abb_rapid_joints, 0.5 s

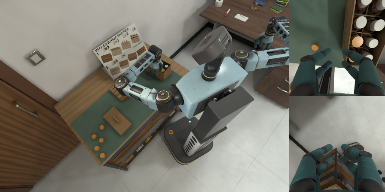R joints 77 125 -88 97 -84 81 -10, 189 -647 169, 0 0 -100, -95 32 0, 20, tips 19 -18 131, 19 18 131, -19 18 131, -19 -18 131. L joints 77 37 -81 111 -101 93 8, 424 94 152, 1 0 -100, 42 -91 1, 24, tips 19 20 130, 19 -21 131, -19 -20 131, -19 20 131. Torso joints 778. Base. Camera -236 411 1148, 46 -12 -88, -46 -88 -12
T_ROB_R: MoveAbsJ [77.0,125.4,-88.0,96.9,-83.6,80.6,-10.4], vmax, fine, tool0;
T_ROB_R: g_MoveTo 20.1;
T_ROB_R: Set_thumb [18.5,-18.0,130.9];
T_ROB_R: Set_index [18.6,18.3,131.3];
T_ROB_R: Set_middle [-18.6,17.8,131.2];
T_ROB_R: Set_ring [-18.6,-17.9,131.1];
T_ROB_L: MoveAbsJ [76.6,36.9,-81.4,110.5,-100.6,93.5,7.6], vmax, fine, tool0;
T_ROB_L: g_MoveTo 24.4;
T_ROB_L: Set_thumb [18.8,20.0,130.5];
T_ROB_L: Set_index [18.6,-20.7,130.9];
T_ROB_L: Set_middle [-18.6,-20.5,130.6];
T_ROB_L: Set_ring [-18.6,20.3,130.9];
Set_torso [777.8];
Set_base [0.0,0.0,0.0];

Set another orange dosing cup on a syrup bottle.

T_ROB_R: MoveAbsJ [77.0,125.2,-88.1,96.8,-83.7,80.6,-10.4], vmax, fine, tool0;
T_ROB_R: g_MoveTo 20.2;
T_ROB_R: Set_index [18.6,18.4,131.3];
T_ROB_R: Set_middle [-18.6,17.9,131.2];
T_ROB_R: Set_ring [-18.6,-18.0,131.1];
T_ROB_L: MoveAbsJ [68.6,56.7,-85.6,128.5,-107.7,86.6,4.8], vmax, fine, tool0;
T_ROB_L: g_MoveTo 24.3;
T_ROB_L: Set_thumb [18.9,19.7,130.3];
T_ROB_L: Set_index [18.6,-20.1,130.8];
T_ROB_L: Set_middle [-18.6,-20.6,130.5];
T_ROB_L: Set_ring [-18.6,20.4,130.8];
Set_base [-0.1,0.1,0.0];
